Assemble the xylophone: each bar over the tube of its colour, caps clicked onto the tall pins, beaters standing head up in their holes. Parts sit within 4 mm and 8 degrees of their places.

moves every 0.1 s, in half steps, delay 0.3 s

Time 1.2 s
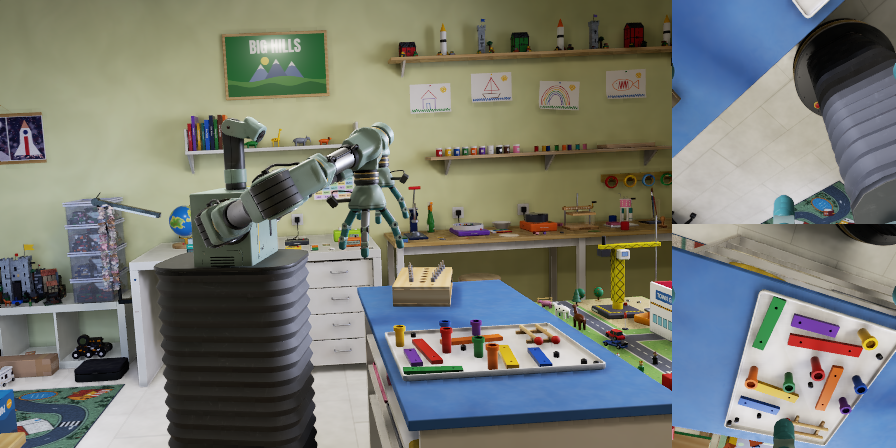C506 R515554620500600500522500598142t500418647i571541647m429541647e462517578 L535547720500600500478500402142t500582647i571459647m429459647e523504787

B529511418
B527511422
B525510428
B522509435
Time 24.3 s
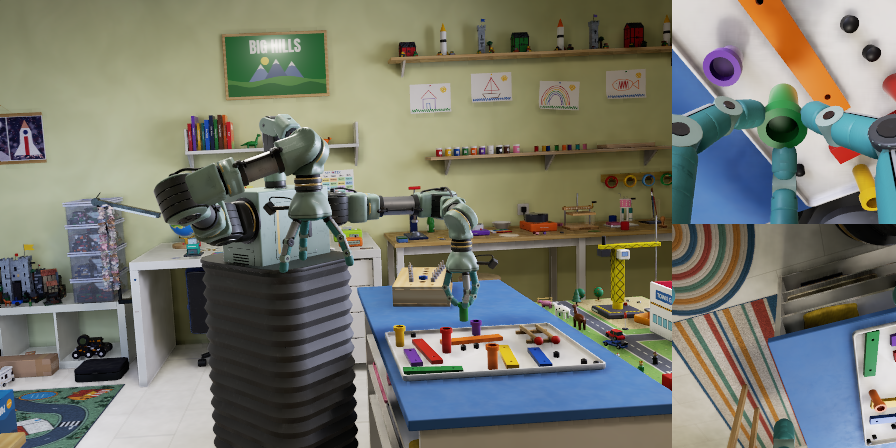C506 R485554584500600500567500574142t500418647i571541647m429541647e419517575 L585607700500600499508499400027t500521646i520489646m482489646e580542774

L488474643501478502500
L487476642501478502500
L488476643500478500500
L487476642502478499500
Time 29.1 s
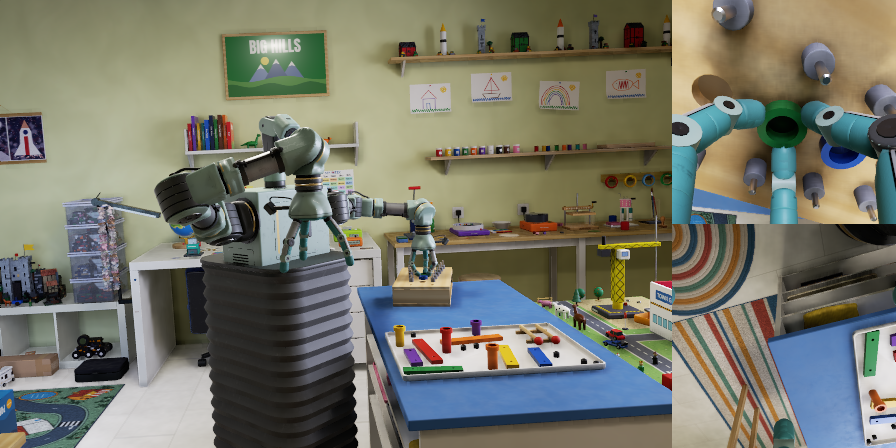C506 R485554585500600500567500574142t500418647i571541647m429541647e419517575 L576614842499600500569501428029t500522646i520489646m481489647e507547834

Lt500505500i504497500m495497500
Li503498500
Lt500503500
hold
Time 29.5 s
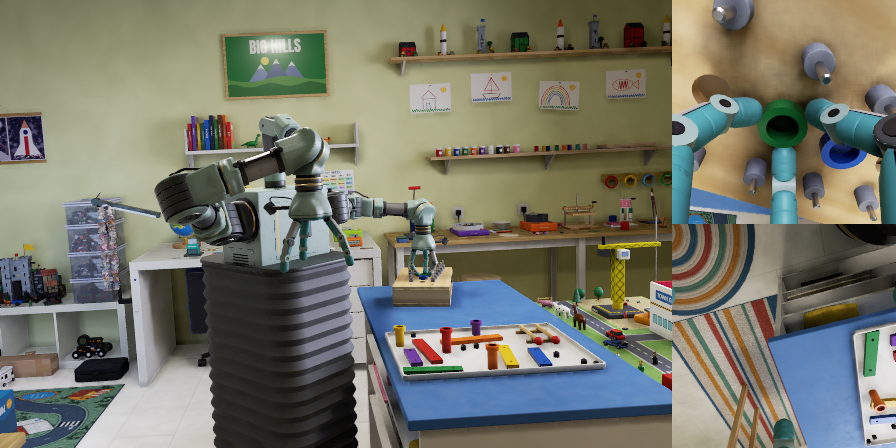C506 R485554585500600500567500574142t500418647i571541647m429541647e419517575 L576614842499600500569501428036t500526646i523487647m478487646e507547834

hold
L497486499
L497464499
L501438487t500501500i501499500m499499500
L508416466
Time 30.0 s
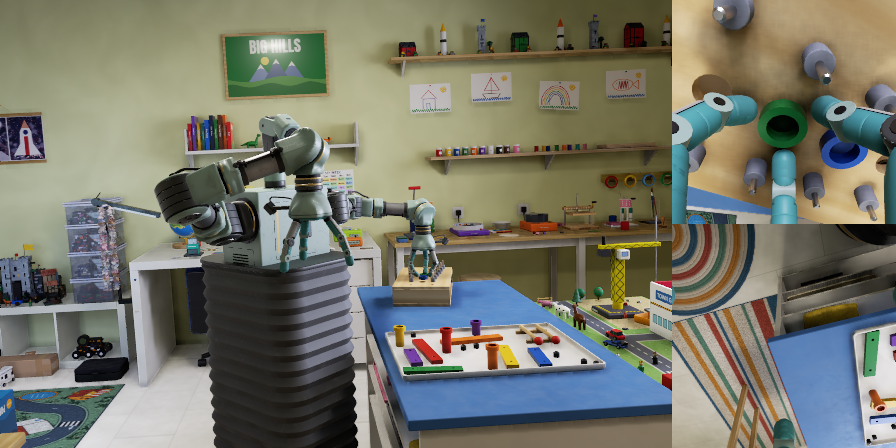C506 R485554585500600500567500574142t500418647i571541647m429541647e419517575 L576614842499600500569501428041t500529646i525486647m475486647e507547834

L519418432t500501500e518464498
L526438400m499500500e531482496
L533466378e543500492
L536488372e553508489
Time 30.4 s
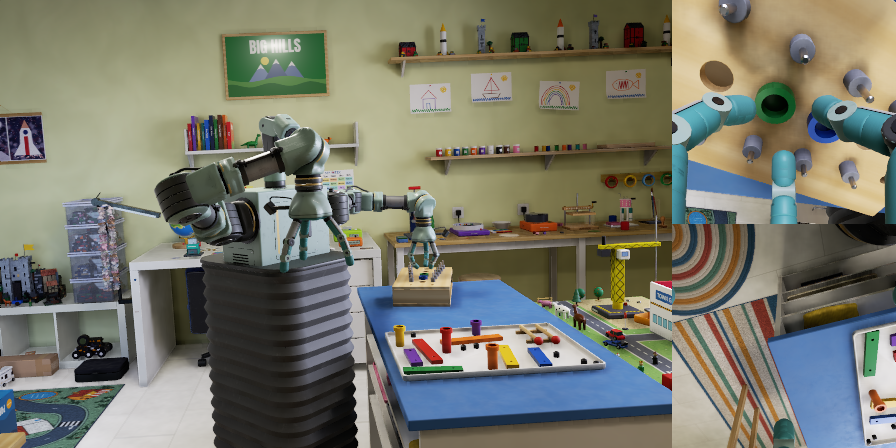C506 R485554585500600500567500574142t500418647i571541647m429541647e419517575 L578603837499600501569501428043t500530646i526485647m475485647e508541834

L536502367e560514486
L533508367e565518482
L527510366e570520479
L521510363499498498500
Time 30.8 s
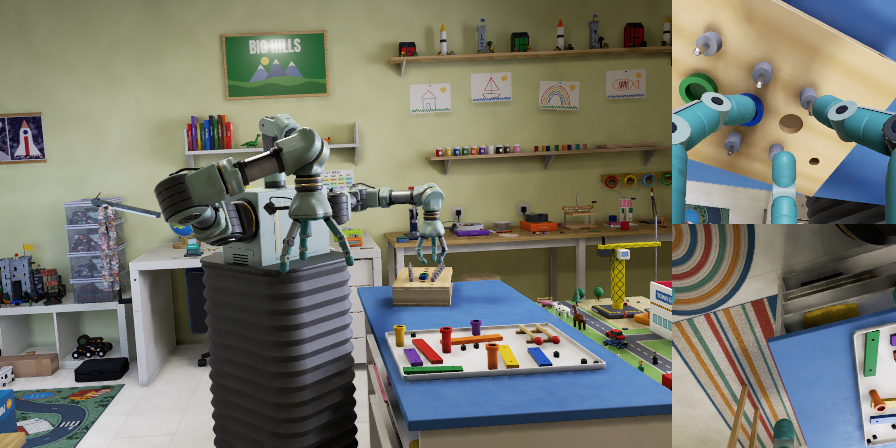C506 R485554585500600500567500574142t500418647i571541647m429541647e419517575 L584599816499600501569501428044t500530646i526485647m474485647e516541832

L512510361
L502508361
L493508362
L483510364e575508461
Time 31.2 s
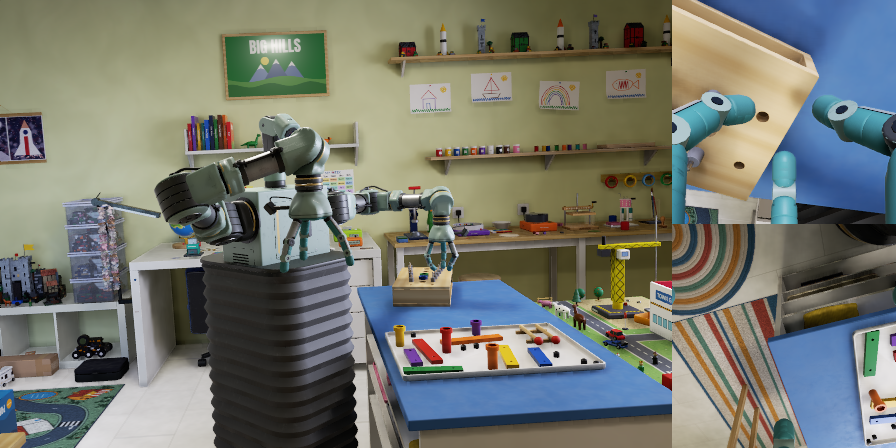C506 R485554585500600500567500574142t500418647i571541647m429541647e419517575 L588602791500600501570501428044t500530646i526485647m474485647e527544828

L474510365e576506458
L465508367e575500457
L455506369e576494451
L446506370
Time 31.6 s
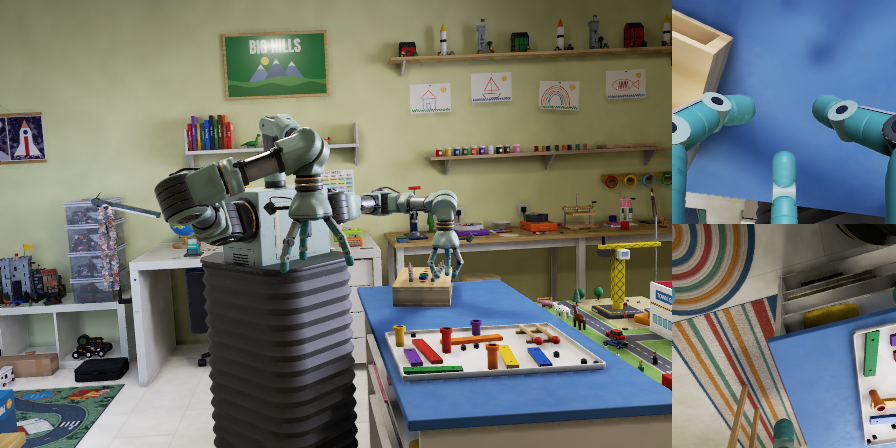C506 R485554585500600500567500574142t500418647i571541647m429541647e419517575 L586604771500600501570501428044t500530646i526485647m474485647e539545822

L439506375
L431506377
L426506381498498501500
L423506383
